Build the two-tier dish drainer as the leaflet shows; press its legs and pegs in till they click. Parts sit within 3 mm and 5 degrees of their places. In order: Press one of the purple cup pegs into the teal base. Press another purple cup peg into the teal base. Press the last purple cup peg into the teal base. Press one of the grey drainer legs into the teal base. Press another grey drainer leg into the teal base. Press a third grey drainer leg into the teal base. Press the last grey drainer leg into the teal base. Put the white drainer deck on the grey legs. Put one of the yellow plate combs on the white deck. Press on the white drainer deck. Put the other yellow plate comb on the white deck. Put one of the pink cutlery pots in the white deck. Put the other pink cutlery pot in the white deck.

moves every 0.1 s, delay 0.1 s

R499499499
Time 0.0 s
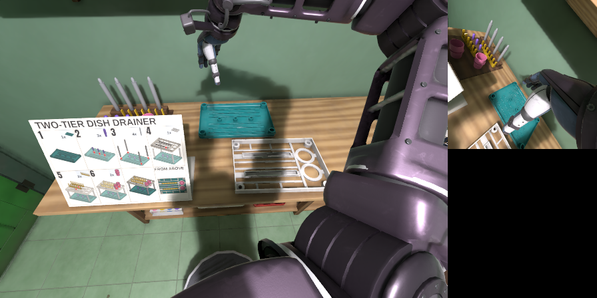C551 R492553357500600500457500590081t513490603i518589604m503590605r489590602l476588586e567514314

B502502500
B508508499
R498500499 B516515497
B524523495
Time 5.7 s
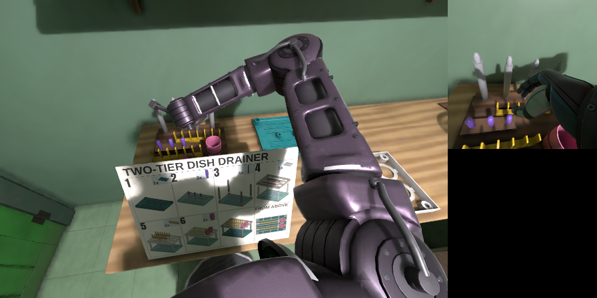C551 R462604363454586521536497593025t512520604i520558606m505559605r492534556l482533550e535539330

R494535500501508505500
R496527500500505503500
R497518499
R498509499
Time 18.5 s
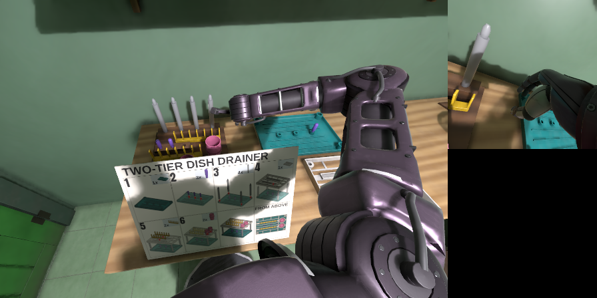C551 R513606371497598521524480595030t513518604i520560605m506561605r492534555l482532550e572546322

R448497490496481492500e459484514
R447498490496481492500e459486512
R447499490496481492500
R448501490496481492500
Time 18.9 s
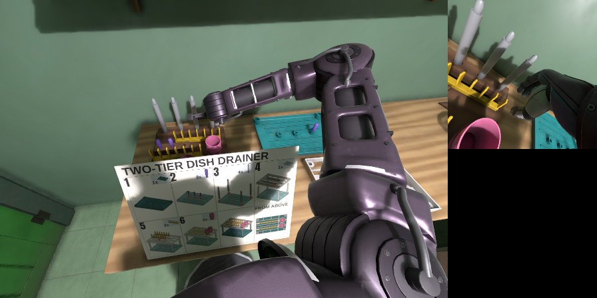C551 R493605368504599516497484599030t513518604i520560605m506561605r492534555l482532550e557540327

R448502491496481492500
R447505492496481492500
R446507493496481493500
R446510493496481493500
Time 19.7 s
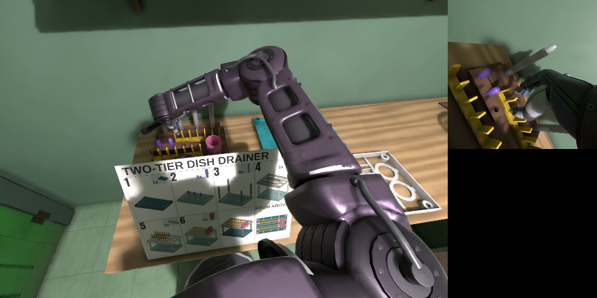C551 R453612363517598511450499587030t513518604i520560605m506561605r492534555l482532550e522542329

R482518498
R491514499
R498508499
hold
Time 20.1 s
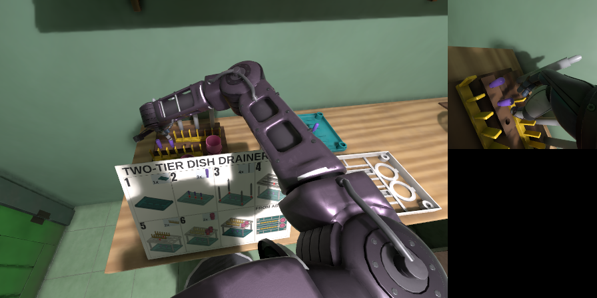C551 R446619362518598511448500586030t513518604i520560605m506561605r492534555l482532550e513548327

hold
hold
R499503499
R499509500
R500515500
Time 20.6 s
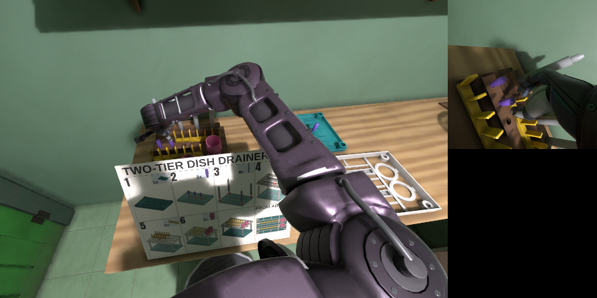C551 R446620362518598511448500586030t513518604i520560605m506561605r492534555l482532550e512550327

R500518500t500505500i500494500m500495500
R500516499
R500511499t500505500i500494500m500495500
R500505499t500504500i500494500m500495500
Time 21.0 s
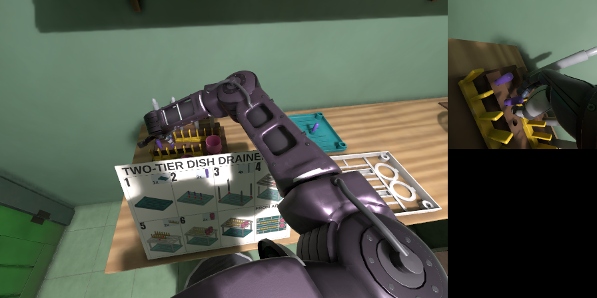C551 R446627363518598511448500586021t513522604i520555606m506556605r492534555l482532550e511554327

Rt500504500i500494500m500495500
R499500498t500504500i500494500m500495500
Rt500504500i500494500m500495500
Rt500499500i499499499m500495500
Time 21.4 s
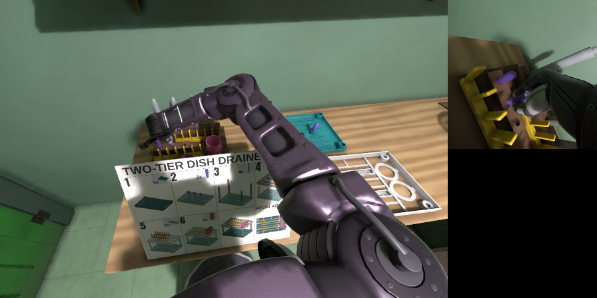C551 R446628363518598511448500586013t513525605i520550606m506551605r492534555l482532550e511554327

Rm500495500
Rm500494500
Rt501508498i500496499m500499499
Rt501515496i499492498m499497497r500500498l500501499
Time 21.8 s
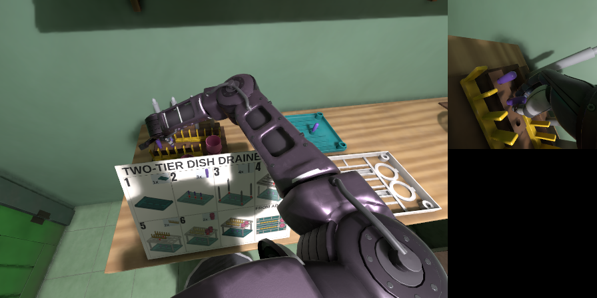C551 R446628362518598511448500586011t513523605i520549605m506545606r492534555l482532550e511554327

R500496499t501512497i499494499m499499498l501500498
R500491499t501512497i499493498m499496498r500500498l501501498
R502482499t502513496i499492497m500495497r500500498l501501498
R505474499i498491497r500500498l501500498
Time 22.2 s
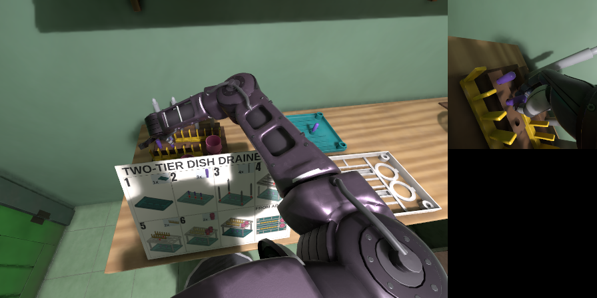C551 R446626362518598511448500585008t512527604i520548606m505547605r492534553l482533548e512552327

R514469499500501500500r500500498l500500498
R527468500500503500500t502513496m500495498r500500498l500500498
R540471501500506500500t502514496r500500498l500500498
R550476503500509500500t502516495i498490496m499494498r500500498
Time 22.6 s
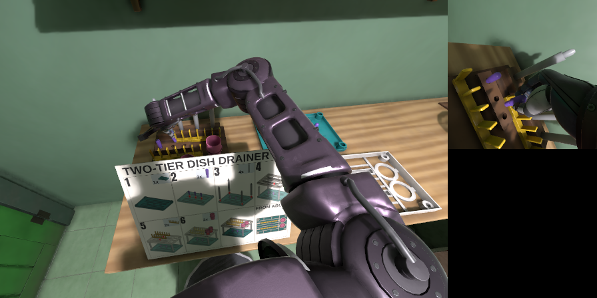C551 R452616363518598511449500586008t512527604i520548606m505547605r492534551l482533546e518546329

R555481504500511499500t503517494i498489495m499493497r500501498l500501498
R557485505500512499500t503518493i498488495
R558489506499513499500t503518494r500501498
R559493508499514500500l500501499
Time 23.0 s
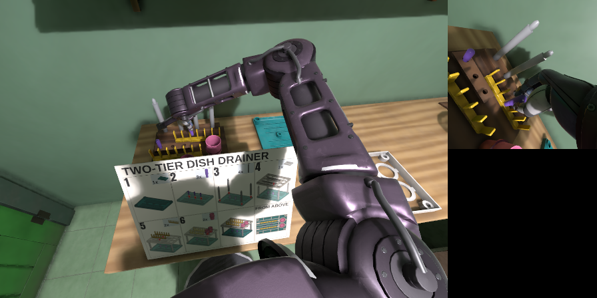C551 R475607365519598508463499593007t512527604i521547605m505546605r492535548l482534543e540538330

R560496510500514500500
R559498510500513499500
R558500510500513499500
R557500509500513499500
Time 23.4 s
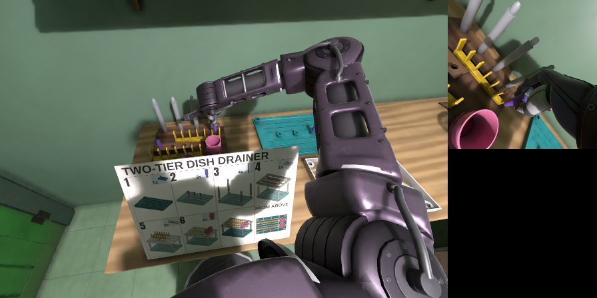C551 R495606368520598505478499598007t512527604i522547605m505546605r492535547l482535542e553538328

R559499509500514499500
R558498508500513500500t504518494i496488495r500501500
R559498508500513500500e537504482
R559499507500513500500e534503481
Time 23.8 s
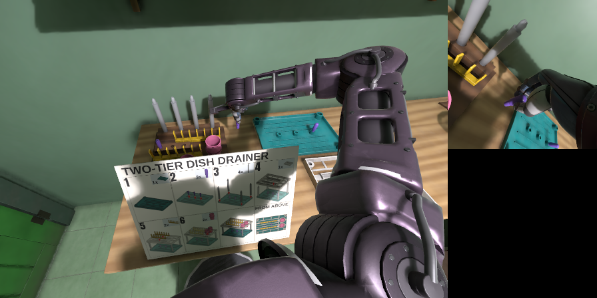C551 R521606373520598501498500600007t512527604i521547605m505546605r492536547l482535542e573540321

R558500507500513499500
R558502508500513499500
R558504509500513499500
R558506509500514500500
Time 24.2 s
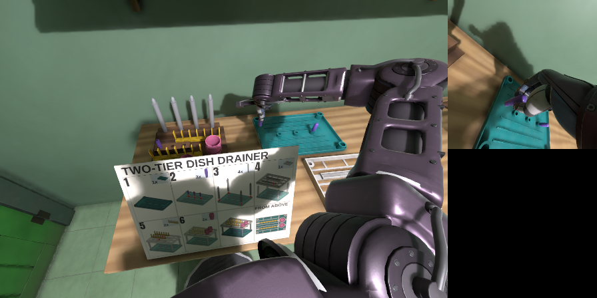C551 R544606376520598497516500599007t512527604i521547605m505546605r492536547l482535542e584543313

R557508510500513500500t505518494i496487495m500494497
R557510510500513499500
R556513510500512499500
R553516509501510499500
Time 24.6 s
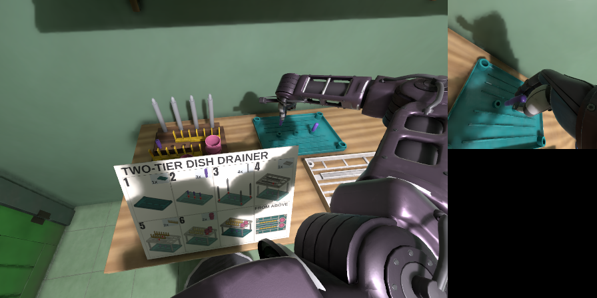C551 R566610380519598493533501594007t513527605i519548606m505546605r492536547l482535542e590547308

R544519508501507500500e507513495
R533521506501504499500e503512498
R522520503500502499500
R511515501
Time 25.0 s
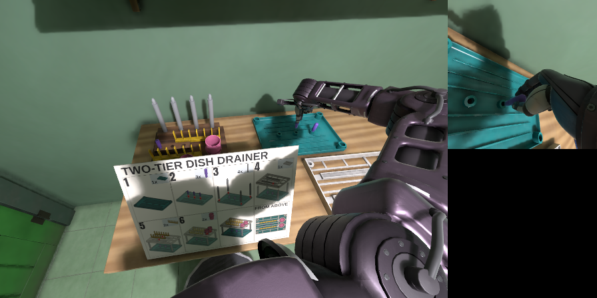C551 R583618383519598491541500591007t514527605i519548606m505546605r492536547l482535542e591551307

R503510500t501515495m500497498
R500506500t501512496i499488495m500498499
R499503499
R499501499
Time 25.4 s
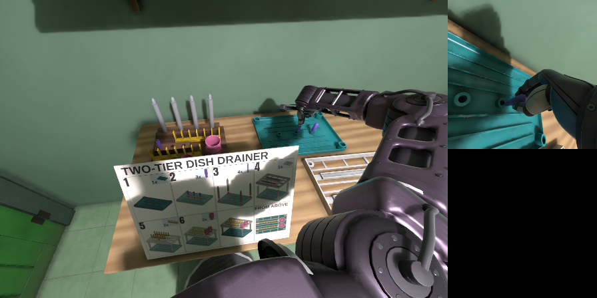C551 R585622384519598491541500591008t513527605i520548606m505546605r492536547l482535542e591552308

R499501499t502513496
hold
hold
hold
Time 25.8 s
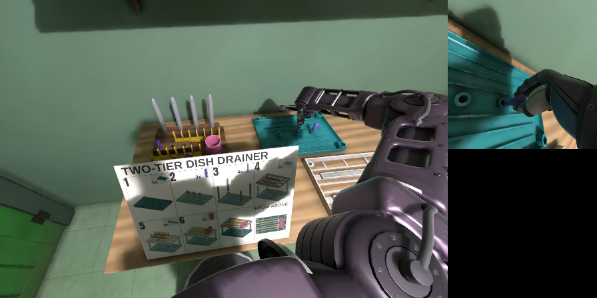C551 R585622384519598491541500591008t512526604i521547605m505546605r492536547l482535542e591552308

R499499499501501500500
R500500499504501502500
R500502498506500503500
R500503498
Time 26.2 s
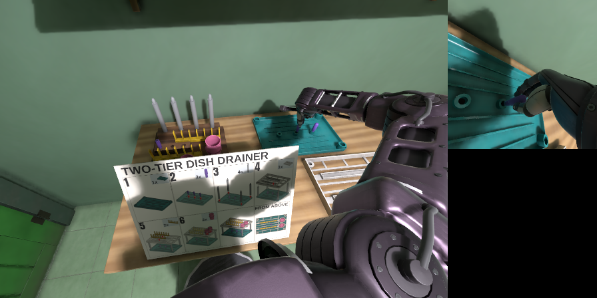C551 R585623384518598494542498591008t512526604i521547605m506546605r492536547l482535542e591552307

R499503498
R499503499501500500500t504513496m500498499
R499504500
R499505500
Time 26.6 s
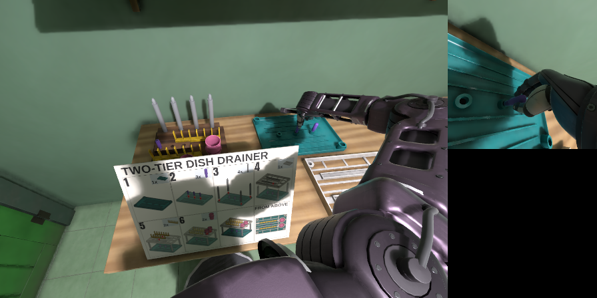C551 R585624384516599497542496591008t512526604i521547605m506547605r492536547l482535542e592553306

R499505499
R499506499
R499506499
R499506499
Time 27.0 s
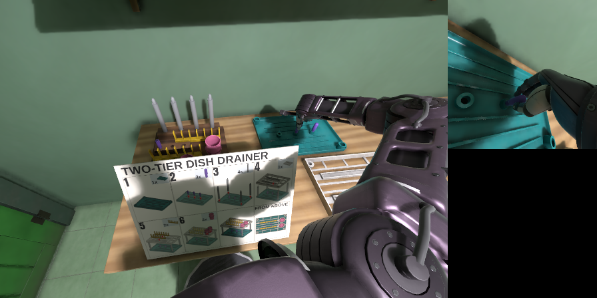C551 R585627384516599497542496591008t513526604i521547605m506547605r492536547l482535542e592553307

R500505499
R500505499
R499504499
R499506499t505515495i496489495m500497499
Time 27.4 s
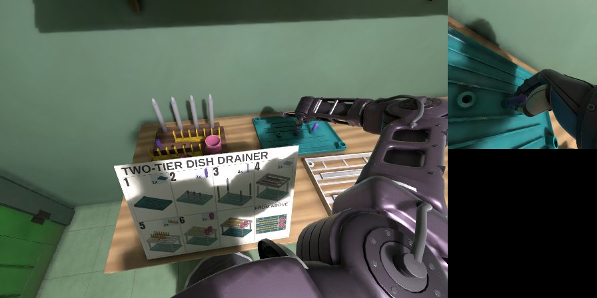C551 R585628384516599498542495591007t512527604i521547605m506546605r492536547l482535542e591554308

R499507499t505516495i496488495m500496499
R500508499t506518494i496487494
R500510499i497487495
R500511499m499495498
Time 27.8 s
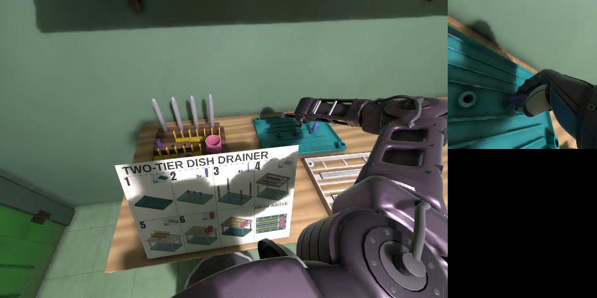C551 R585629384516599498542495591007t512527604i520547605m506547605r492536547l482535542e591554309

R500500500t502518494i498490497m499492496
R500500500
hold
hold
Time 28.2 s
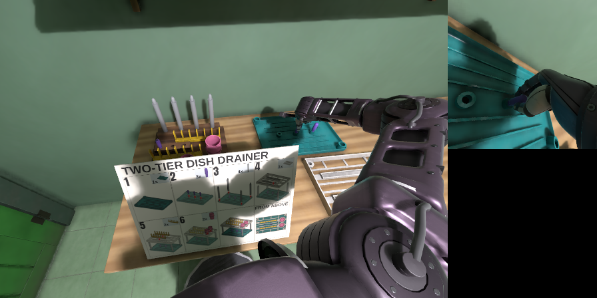C551 R585629384516599498542495591007t511527604i520547606m506546605r492536547l482535542e591554308

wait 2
R499499498
R499498498t504518494i498490496
R499498499
hold
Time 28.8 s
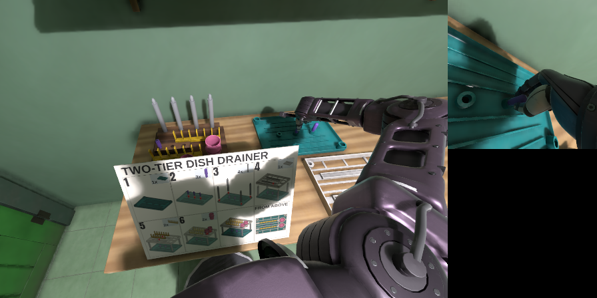C551 R585628384516599497542496591007t511527604i520548606m506547605r492536547l482535542e591554307

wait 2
Rt503514496i499492497m499494497
Rt501505499i500497499m500498499
Rt500499500i500501500m500501500
Rt500497500i500503500m500503500
Rt500495500i499505500m500505500
Rt501494499i499508499m500509499r500498502l500499503
R499499499t501498500i499506500m500507500r500498505
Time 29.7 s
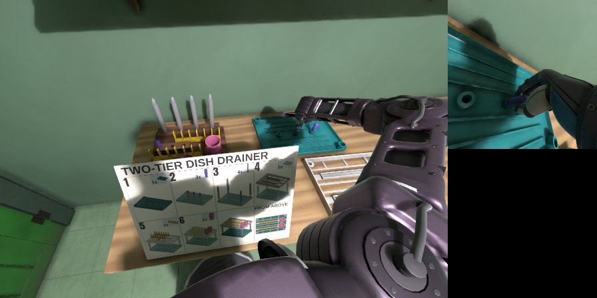C551 R585628384516599497542495591014t511524605i520551606m505550606r492536547l482535542e591554307

Rt501501500i500503500m500503500r500499504l500498505
R499498499t500498500i500504500m500504500r500500502l500499502
R499493499r500500502l500500501
R499487499t500497500l501500501
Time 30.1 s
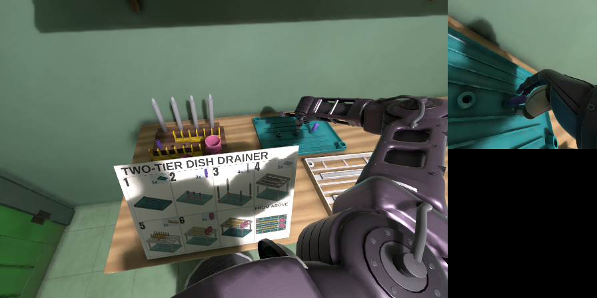C551 R585628384516599497542496591025t512521604i520558606m505558605r492534551l482533547e591554307

R496479498
R490474497t501499500i500501500m500501500r500500502
R476471496500499500500l500500501
R464472494500498501500t500499500l500500501
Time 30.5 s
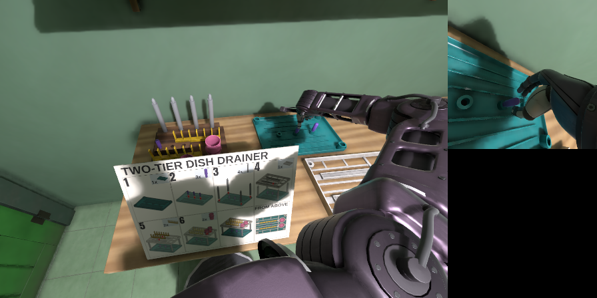C551 R582620383516599498542495591029t513519604i520560606m505560605r492534554l482533548e593552305

R452475492499497501500r500500501l500500502
R446479491499496501500
R443484491499495502500
R441486491500494502500e483491516
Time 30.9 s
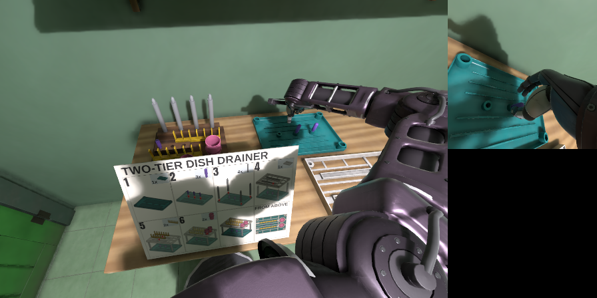C551 R567611381516599498538496592030t513518604i520561606m506560605r492534555l482533550e591550308

R442490491500494502500e479489518
R441493491500493502500
R441497490499494502500
R440498490499494503500
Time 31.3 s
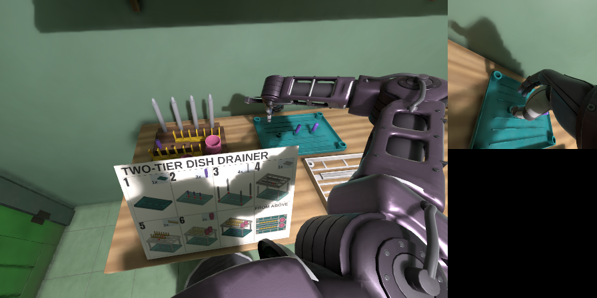C551 R544607378513599499531497595030t513518604i520561606m506560605r492534555l482533550e583546314

R440499489500494503500e467490520
R441499489500493503500e463486519
R440498488500493502500e458481518
R441497487499494502500e459485515
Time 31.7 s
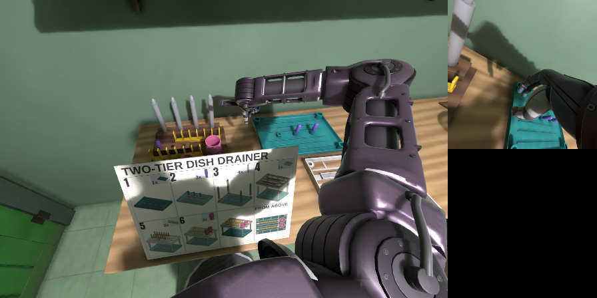C551 R519607373509600500522498598030t513518604i520561606m506560605r492534555l482533550e566541324

R441495486500494502500e456485513
R442496486500494502500e456487510
R442497488500494502500e455490508
R441498489500494503500
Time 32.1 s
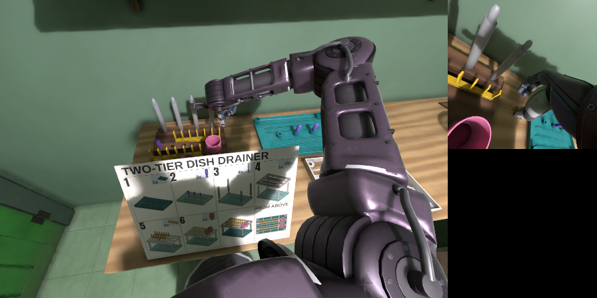C551 R499606369508600500515499599030t513518604i520561606m506560605r492534555l482533550e553537328

R441500489500494503500
R442502490500494502500
R441504491500493502500
R441505492500493502500
